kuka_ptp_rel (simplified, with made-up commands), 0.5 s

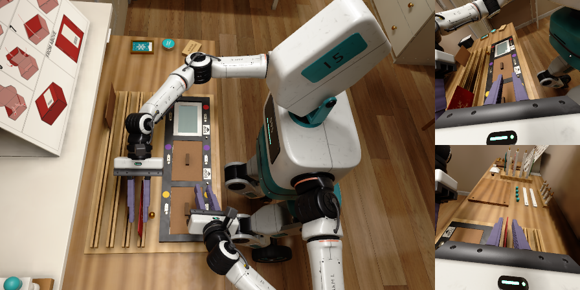R joints 85 2 -78 64 -66 50 -39, 520 235 122, 0 85 -53, 100 0 0, 26. L joints 114 90 -114 133 -45 47 -74, 339 145 101, 14 -85 -51, -97 -1 -25, 26. Torso joints 212. Base. Camera 400 493 1018, -10 -48 -87, -99 3 10

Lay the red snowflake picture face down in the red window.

R: PTP_REL {A1 -1.54, A2 0.28, A3 -0.55, A4 0.41, A5 -0.48, A6 -1.04, A7 -0.86}
